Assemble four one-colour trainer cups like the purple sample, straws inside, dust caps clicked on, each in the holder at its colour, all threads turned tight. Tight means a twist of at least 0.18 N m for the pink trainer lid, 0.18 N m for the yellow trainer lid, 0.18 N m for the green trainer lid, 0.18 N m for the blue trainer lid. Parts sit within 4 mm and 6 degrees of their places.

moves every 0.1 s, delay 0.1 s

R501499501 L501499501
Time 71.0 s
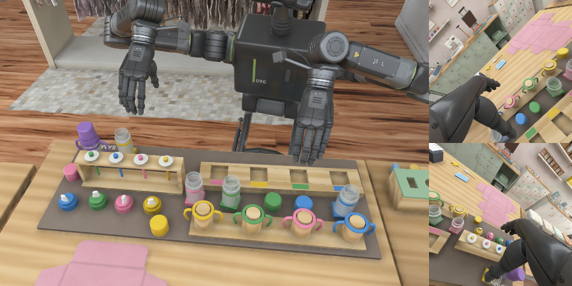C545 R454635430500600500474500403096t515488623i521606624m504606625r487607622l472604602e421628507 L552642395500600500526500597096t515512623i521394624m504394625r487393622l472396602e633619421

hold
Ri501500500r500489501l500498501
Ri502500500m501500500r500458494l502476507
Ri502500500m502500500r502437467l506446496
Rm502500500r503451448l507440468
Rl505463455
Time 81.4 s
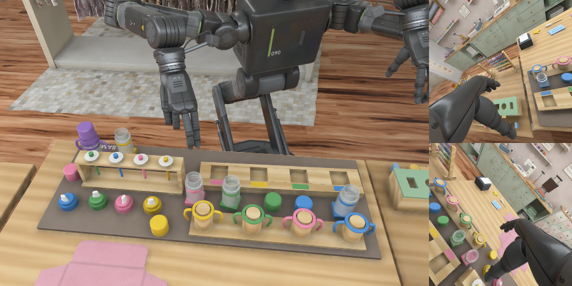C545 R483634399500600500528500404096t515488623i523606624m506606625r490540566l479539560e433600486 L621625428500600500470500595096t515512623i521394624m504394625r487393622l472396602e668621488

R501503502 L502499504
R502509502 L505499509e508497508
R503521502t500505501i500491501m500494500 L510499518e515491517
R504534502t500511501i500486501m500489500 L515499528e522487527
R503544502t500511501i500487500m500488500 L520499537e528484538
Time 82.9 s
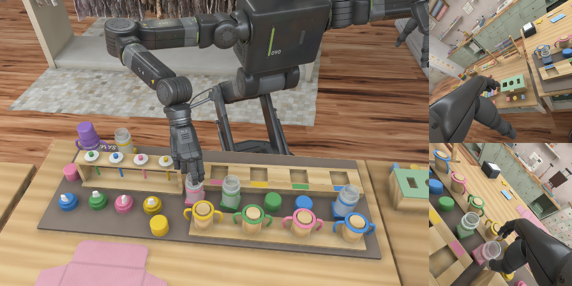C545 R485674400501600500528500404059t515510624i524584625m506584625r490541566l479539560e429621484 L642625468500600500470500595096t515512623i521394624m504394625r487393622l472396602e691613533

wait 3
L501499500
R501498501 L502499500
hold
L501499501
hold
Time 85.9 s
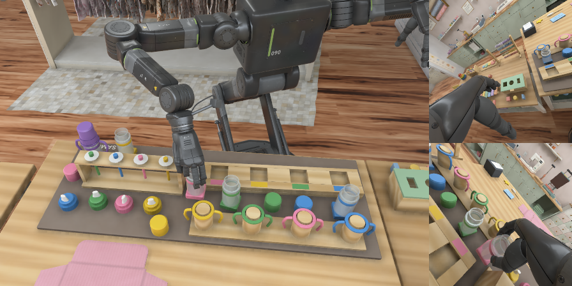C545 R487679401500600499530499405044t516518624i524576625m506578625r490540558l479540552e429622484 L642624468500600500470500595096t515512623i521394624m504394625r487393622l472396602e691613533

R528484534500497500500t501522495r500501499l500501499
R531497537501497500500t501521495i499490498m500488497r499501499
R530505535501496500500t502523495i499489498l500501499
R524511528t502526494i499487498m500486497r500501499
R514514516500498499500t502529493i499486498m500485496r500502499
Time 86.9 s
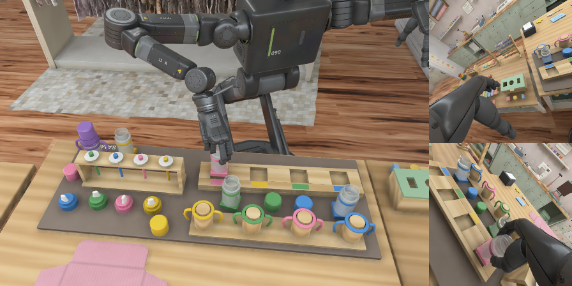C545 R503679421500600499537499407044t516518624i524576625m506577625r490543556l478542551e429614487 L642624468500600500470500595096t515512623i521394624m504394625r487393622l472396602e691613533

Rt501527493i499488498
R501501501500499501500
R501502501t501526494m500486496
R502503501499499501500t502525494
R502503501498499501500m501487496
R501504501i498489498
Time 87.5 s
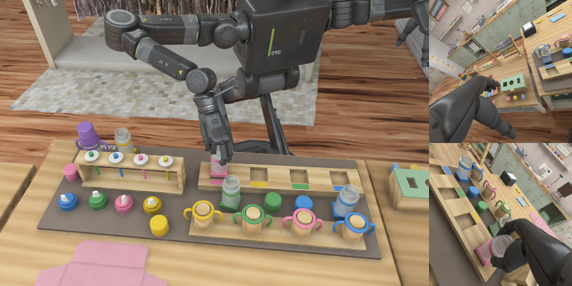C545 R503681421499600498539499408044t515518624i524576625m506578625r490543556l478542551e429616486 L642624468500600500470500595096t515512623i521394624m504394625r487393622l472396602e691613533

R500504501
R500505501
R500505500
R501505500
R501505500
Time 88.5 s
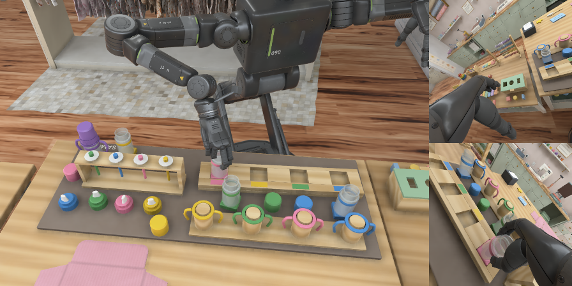C545 R503686421499600498539498408046t515517624i524577625m506578625r490543556l478542551e429619485 L642624468500600500470500595096t515512623i521394624m504394625r487393622l472396602e691613533

Rt500499500i500502500m500502500
Rt500498500i500502500m500502500
Rt500494500i499505500m500505500r500499501l500499501
Rt500493500i499505500m500505500r500499502l501497503
Rt500496500m500503500r500498506l500499504
Rm499500500r500499504l500499503
Rm500499500r500499506l501500506
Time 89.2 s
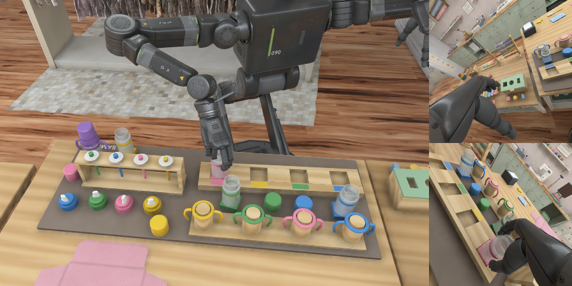C545 R503686421499600498539498408060t515509624i523584625m506585625r490541560l478540554e429619485 L642624468500600500470500595096t515512623i521394624m504394625r487393622l472396602e691613533

Rr500499505
Rr500499503
Rr500500502l500500501
Rr500500501
hold
R500495500
R500488500
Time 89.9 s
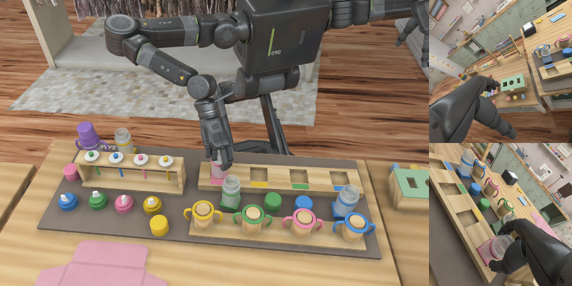C545 R503686421499600498539498408060t515509624i523584625m506584625r490540566l479539559e429619485 L642624468500600500470500595096t515512623i521394624m504394625r487393622l472396602e691613533

R498475501
R495462502
R484458506501499501500m500501500
R470467511
R456478514500499500500
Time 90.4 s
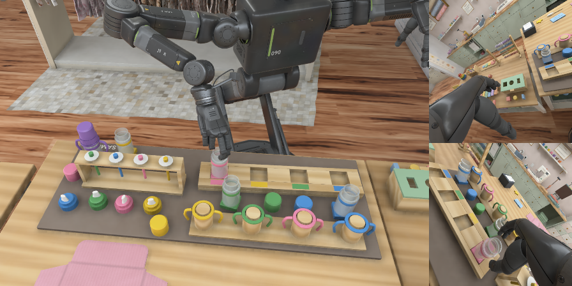C545 R499671423498600498540500408060t515509624i523584625m506584625r490540566l479539559e431598497 L642624468500600500470500595096t515512623i521394624m504394625r487393622l472396602e691613533

R449490516500499499500
R446498516
R447502516501499499500
R446503517
R446503517
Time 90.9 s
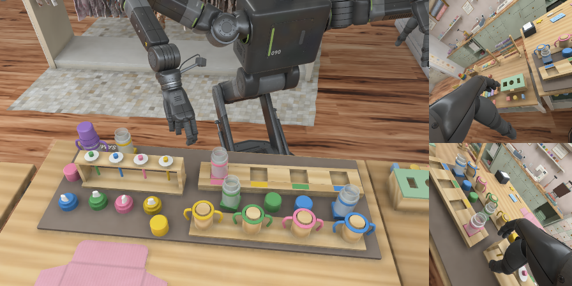C545 R475667430499600498541499409060t515509624i523584625m506585625r490540566l479539559e433591517 L642624469500600500470500595096t515512623i521394624m504394625r487393622l472396602e691613533

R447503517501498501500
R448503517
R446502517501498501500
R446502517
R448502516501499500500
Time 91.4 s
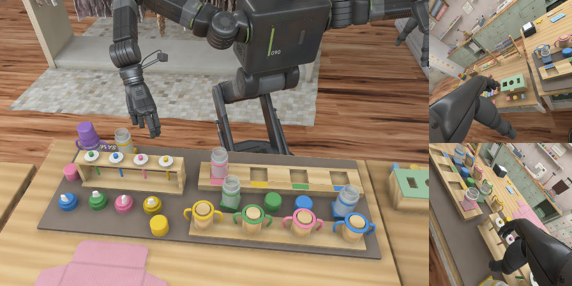C545 R445669440500600499543499410060t515509624i523584625m506585625r490540566l479539559e431604537 L642624469500600500470500595096t515512623i521394624m504394625r487393622l472396602e691613533

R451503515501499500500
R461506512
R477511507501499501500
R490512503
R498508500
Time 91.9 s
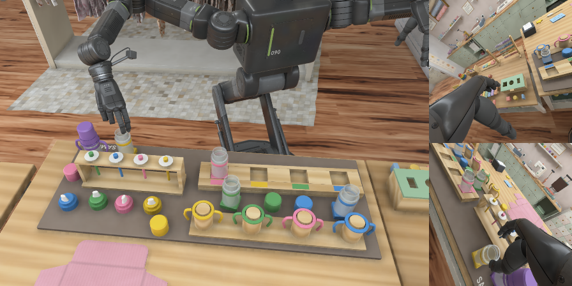C545 R426672446500600499544499410060t515509624i523584625m506585625r490540566l479539559e430611540 L642624469500600500470500595096t515512623i521394624m504394625r487393622l472396602e691613533

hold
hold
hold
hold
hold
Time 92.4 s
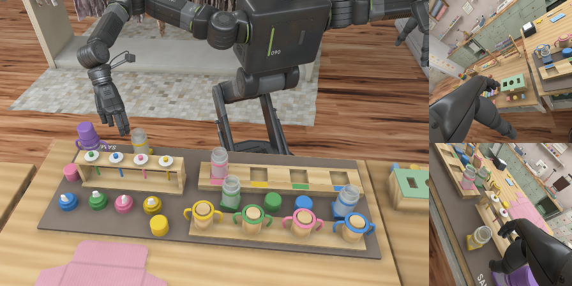C545 R425674446500600500544500410060t515509624i523584625m506585625r490540566l479539559e430611540 L642624469500600500470500595096t515512623i521394624m504394625r487393622l472396602e691613533

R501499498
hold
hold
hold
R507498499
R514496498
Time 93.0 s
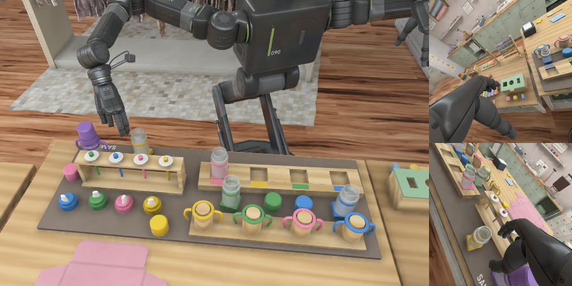C545 R426674446500600500544500410060t515509624i523584625m506585625r490540566l479539559e430611540 L642624469500600500470500595096t515512623i521394624m504394625r487393622l472396602e691613533

R524493497
R530493497
R526498497
R517504498500500499500
R508506499
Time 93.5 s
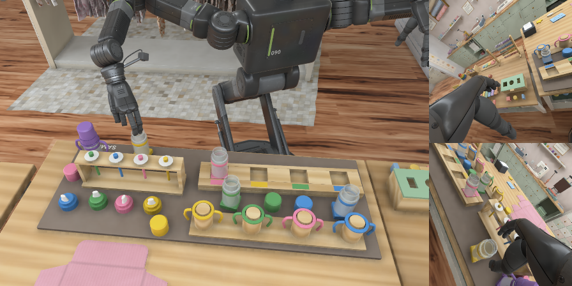C545 R436673445499600500544500410060t515509624i523584625m506585625r490540566l479539559e431608540 L642624469500600500470500595096t515512623i521394624m504394625r487393622l472396602e691613533

R503504499
hold
hold
hold
R501507499
R501516499
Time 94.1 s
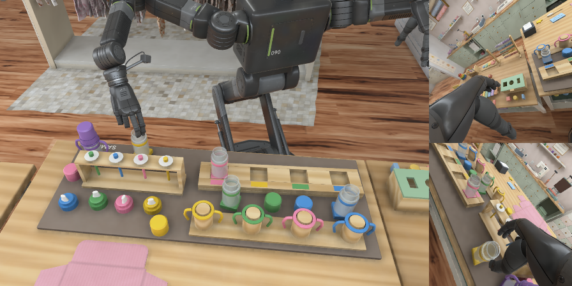C545 R437674445500600500544500410060t515509624i523584625m506585625r490540566l479539559e431608540 L642624469500600500470500595096t515512623i521394624m504394625r487393622l472396602e691613533

R502525499
R502529499
R501526500
R501518500500500501500t500503500i500497500m500497500
R501510500t500508500i500492500m500492500
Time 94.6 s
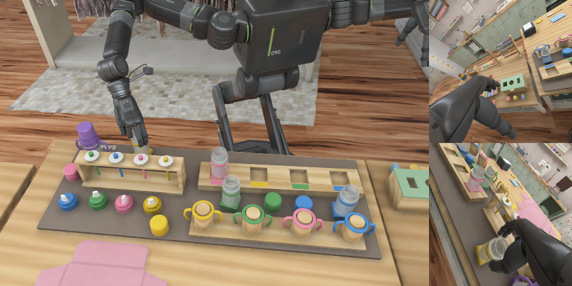C545 R438687445500600500544500410060t515509624i523584625m506585625r490540566l479539559e429612537 L642624469500600500470500595096t515512623i521394624m504394625r487393622l472396602e691613533

Rt500503500i500496500m500495500
R501500499t501510499i500496500m500495499r500500499
Rt502523496i500490499m500491498r500500497l500500498
Rt503535490i499483497m499484495l501500497
Rt503535489i498482496m499483494r500500497
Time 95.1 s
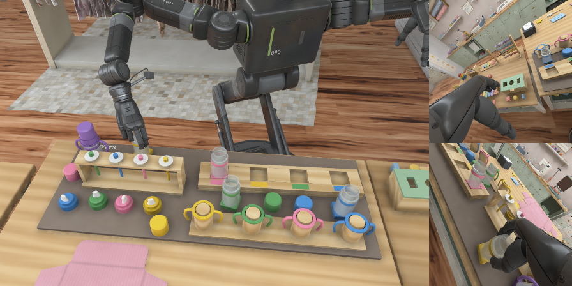C545 R438689445500600500544500410045t516518624i524577625m507578625r490540564l479539558e429612537 L642624469500600500470500595096t515512623i521394624m504394625r487393622l472396602e691613533

Rt503537488i498479495m499479494r500500497l501501497
R501497500e501496499
R501491500t502535489m500480495r500500497l500500498
R503481499500499500500t502533490i498482496m500482495l500500498
R507469497500498500500t502529492i498485497m500485496r500501497l500500498
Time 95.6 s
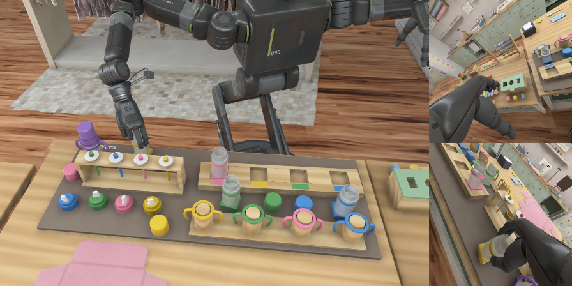C545 R438688445500600500544500410043t515518624i524576625m506577625r490540560l479540554e429611537 L642624469500600500470500595096t515512623i521394624m504394625r487393622l472396602e691613533

R515461495500497500500t501524494i498487498m500488497l500501498
R526457492500497500500t501522495i498488498r500501498
R537459489500497500500r500501498l500501499
R544464487501496500500t501521495i499489498m501489497l500501499
R549470486501496500500
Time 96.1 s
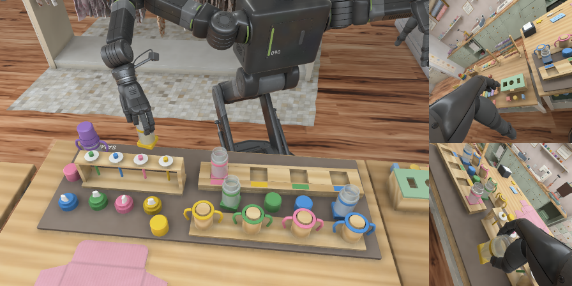C545 R447669442500600500548500412044t515517624i524576625m506577625r490541557l478541552e431605537 L642624469500600500470500595096t515512623i521394624m504394625r487393622l472396602e691613533

R551476486500497500500t501525495i499487498m500487497r499502499
R553479485499497499500t502528493i498486497m499486496e500485475
R554482485500496499500t502530492i498485497m499485496
R555484484500496499500
R555485484500496500500
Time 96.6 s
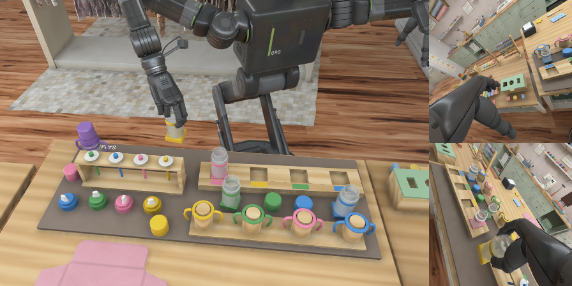C545 R476656435499600500555501416044t515517624i524576625m506577625r490543555l478542551e431596522 L642624469500600500470500595096t515512623i521394624m504394625r487393622l472396602e691613533

R555487484500496500500
R555490485500496499500t503529493m500486496e504495453
R554493485499497499500e507495451
R551497486499497499500t503527493i498486497e508499451
R548500486499497499500e513497451
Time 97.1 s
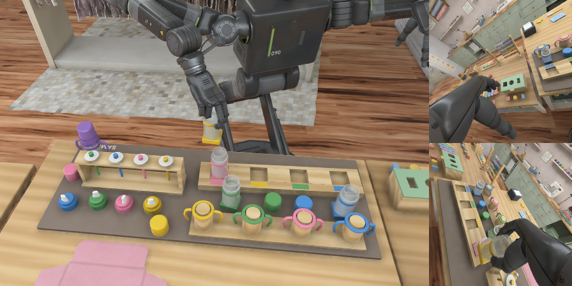C545 R503652427499600500560501420044t515517624i524576625m506577625r490543555l478542551e433594497 L642624468500600500470500595096t515512623i521394624m504394625r487393622l472396602e691613533

R547506486499497499500t502526494i498487498m500487497e522484455
R547512486499497500500
R545522488499497500500
R541533489500496499500
R531542491500496499500t502525494
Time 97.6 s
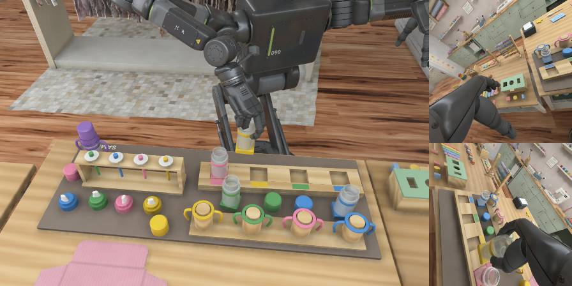C545 R524657421499600500563501423044t515517624i523576625m506577625r490543555l478542551e446584479 L642624468500600500470500595096t515512623i521394624m504394625r487393622l472396602e691613533

R521548494499496499500m501488496
R510542498499497499500
R503532500499498499500
R499518500
R499508500t502526494m499487497
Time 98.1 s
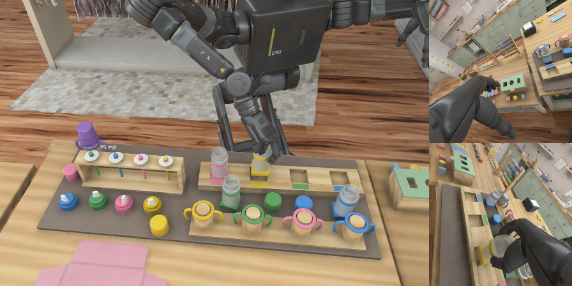C545 R535679419500600500568500426044t515517624i523576625m507577625r490543555l478542551e457588461 L642625468500600500470500595096t515512623i521394624m504394625r487393622l472396602e691613533

hold
hold
hold
hold
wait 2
R499499501
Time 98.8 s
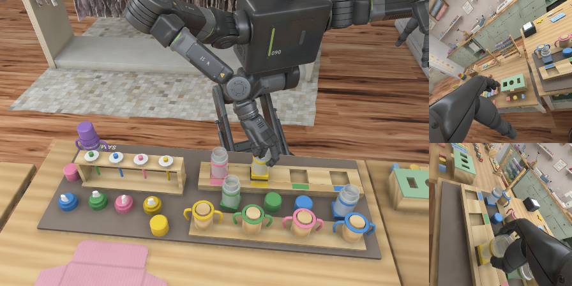C545 R534680419500600500568500426044t515517624i523576625m506577625r490543555l478542551e457589461 L642625468500600500470500595096t515512623i521394624m504394625r487393622l472396602e691613533

R498499502
hold
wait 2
L500499500
R500500501
R500502501
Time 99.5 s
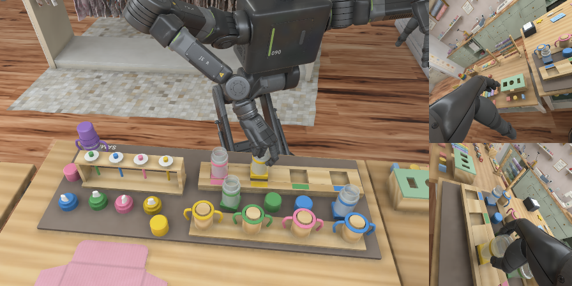C545 R534680419500600500568500426044t515517624i523576625m506577625r490543556l478542551e456589461 L642624468500600500470500595096t515512623i521394624m504394625r487393622l472396602e691613533

R500502502499500499500
R500502502
R500503501
R500504501
R500505500
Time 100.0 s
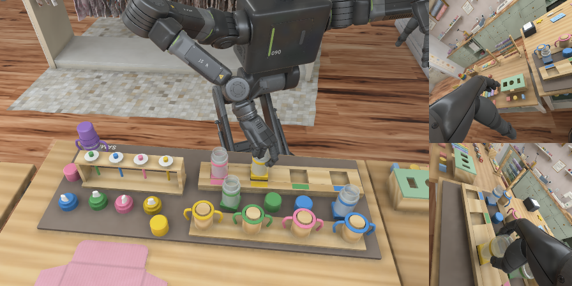C545 R534682419501600499568499426044t515517624i523576625m506577625r490543555l478542551e455591461 L642624468500600500470500595096t515512623i521394624m504394625r487393622l472396602e691613533

R500505501
R500505500
R500504500
R499505500
R499505501t501521496i499489498m501490497
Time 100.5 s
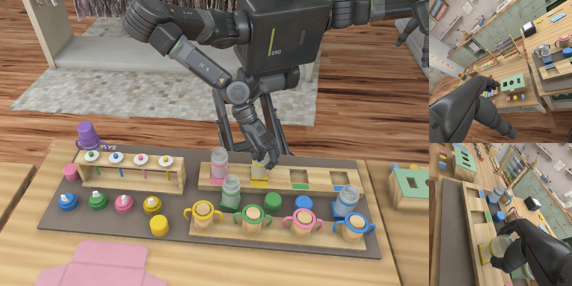C545 R534685419501600499568499426044t515517624i523576625m506577625r490543555l478542551e455594459 L642624468500600500470500595096t515512623i521394624m504394625r487393622l472396602e691613533

Rt500508499i500496499m500496499
Rt500499500i500501500m500501500
hold
Rt500499500i500502500m500502500
Rt500499500i500502500m500502500
Rt500495500i500505500m500505500r500499501l500500501
Rt500494500i500506500m500506500r500498504l500499504
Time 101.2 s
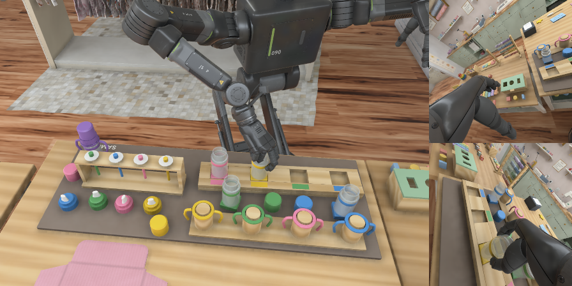C545 R534686420501600499568499426050t515514624i524579625m506580625r490543556l478542551e454595459 L642624468500600500470500595096t515512623i521394624m504394625r487393622l472396602e691613533

Ri500504500m500503500l500499503
Rt500498500r500499506l501498505
Rl500500503
Rt500501500r500500504l500500502
Rl500500502
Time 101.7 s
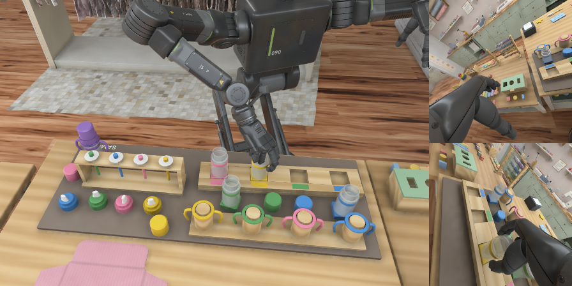C545 R534686420501600499568499426060t515509624i524584625m506584625r490541564l478540557e454595459 L642624468500600500470500595096t515512623i521394624m504394625r487393622l472396602e691613533

Rr500500502
hold
Rl501500501
R500497500r500499501
R500491500
R499481499500501500500l500499501
R496472497500504500500
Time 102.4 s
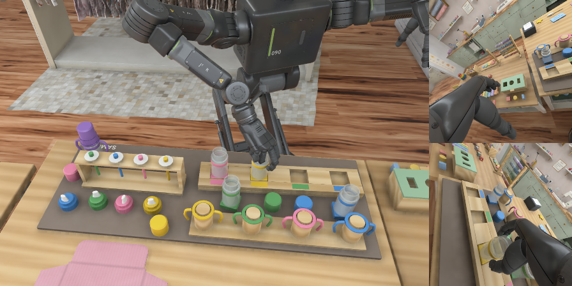C545 R534684419501600499568499426059t515510624i524584625m506584625r490540566l479540559e454594459 L642625468500600500470500595096t515512623i521394624m504394625r487393622l472396602e691613533

R489468491500507500500t500499500
R479473480500510500500
R470481471500513500500
R465488466501514501500
R464494466501514501500
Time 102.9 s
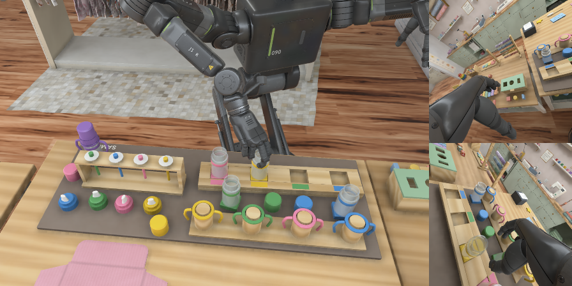C545 R523671408501600499553499415060t515509624i524584625m506584625r490540566l478539560e453585468 L642624468500600500470500595096t515512623i521394624m504394625r487393622l472396602e691613533

R465499467501513501500
R471504472500512500500
R481509482500508500500
R491510491500505501500
R497507497
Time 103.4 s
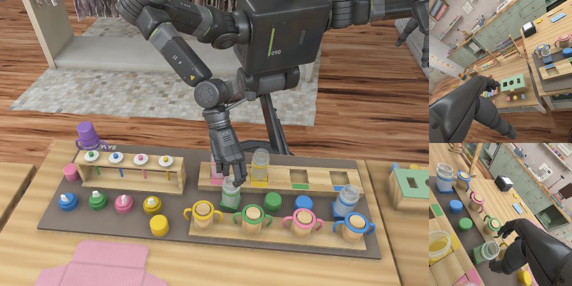C545 R511673397500600501538500407060t515509624i524584625m506584625r490540566l478539560e451587468 L642624468500600500470500595096t515512623i521394624m504394625r487393622l472396602e691613533

R500502500
R500500501499500500500
hold
R500499501
hold
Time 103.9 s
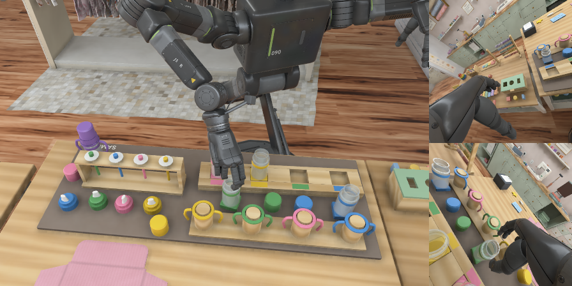C545 R510675396500600500536500407060t515509624i524584625m506584625r490540566l478539560e452588467 L642624468500600500470500595096t515512623i521394624m504394625r487393622l472396602e691613533

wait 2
R501506501
R502515500
R502524500
R501528500
R501525501
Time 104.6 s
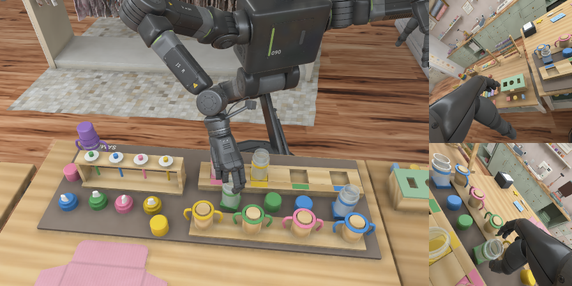C545 R511680396500600500536500407060t515509624i524584625m506584625r490540566l478539560e453590464 L642624468500600500470500595096t515512623i521394624m504394625r487393622l472396602e691613533

R500518501t500503500i500497500m500497500
R500509500t500508500i500492500m500492500
R500504500t500503500i500496500m500495500
Rt501510499i500496499m500495499r500500499l501500499
R500499501t502524495i499490498m500490497r500500497l501500497
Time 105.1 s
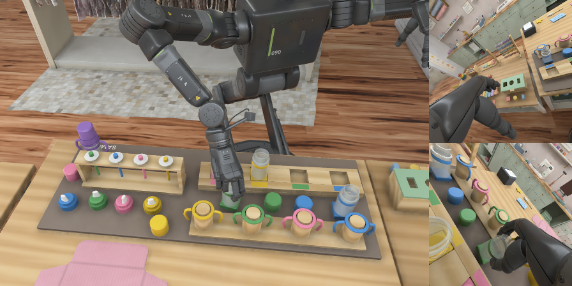C545 R511689396500600500536500407049t515514624i524578625m506578625r490540566l478539560e452596460 L642624468500600500470500595096t515512623i521394624m504394625r487393622l472396602e691613533

Rt503537490i498483497m500483495
Rt503536489i498482496m499481494r500500497l501500497
Rt503536489i498480496m499479494r500500497l501501497
R500496501
R500490501t502536489m500481494r500500497l500500498
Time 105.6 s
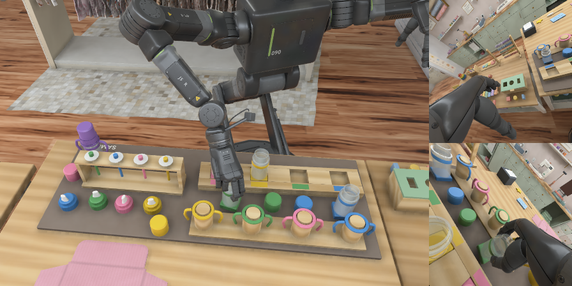C545 R511689396500600500536500407044t516518624i523577625m505577625r490540562l479539556e452596460 L642624468500600500470500595096t515512623i521394624m504394625r487393622l472396602e691613533

R501480501500499500500t502534490i499483497m500483495l500500498
R502468501500498500500t501531492i499486498m500485496r500501497l500500498
R506456503500496500500t501527493i499487498m500486496l500501498
R512448505500496500500t501525494i499488498m500487497r500501498
R520446508500496500500t501523495i499489498m500488497r500501499l500501499
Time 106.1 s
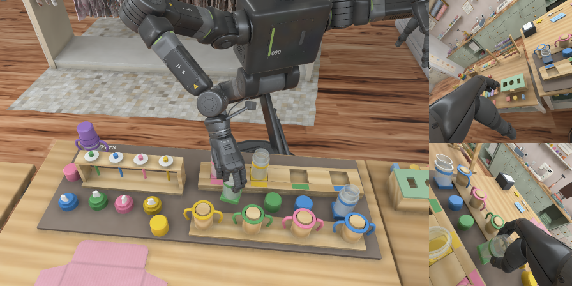C545 R512677396500600500539500408044t515517624i524576625m506577625r490540558l479540552e453588465 L642624468500600500470500595096t515512623i521394624m504394625r487393622l472396602e691613533

R528450512500495500500t501521495i499490498m500489497r500501499l500501499
R537458515501495500500t501521496r500501499
R544468517501495500500r499501499e515488497
R550478519500496500500t501525494i499488498m500487496r499502499e515498488
R553488521500496500500t502528493i499487498m500486496e516505480
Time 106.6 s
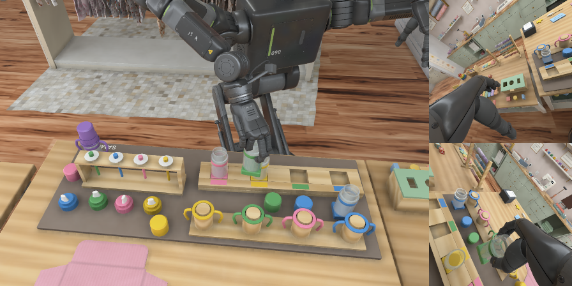C545 R528654403500600500546500411044t515517624i524576625m506577625r490542556l478541551e458578470 L642624468500600500470500595096t515512623i521394624m504394625r487393622l472396602e691613533

R554496521500495500500t502529493e520508474
R554505521500495499500t502530492i498486497m500485496e524510470
R549518519500496499500e526516467
R543530517500496499500t502529493i498487497m500486496e525525464
R533542513500495500500e521534464
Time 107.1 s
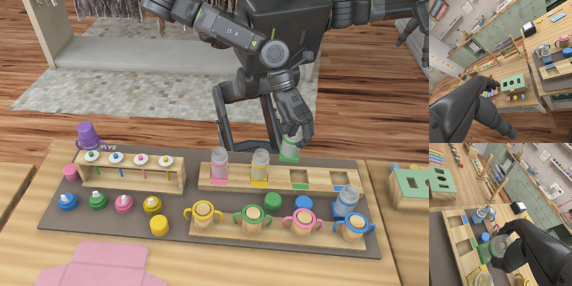C545 R554654413499600500553500415044t515517624i524576625m506577625r490543556l478541551e469582457 L642624468500600500470500595096t515512623i521394624m504394625r487393622l472396602e691613533

R522549509500495499500e518534470
R511547505500496499500t502527493i499488498e513527479
R505538504500497499500e509522485
R501524502
R499512501
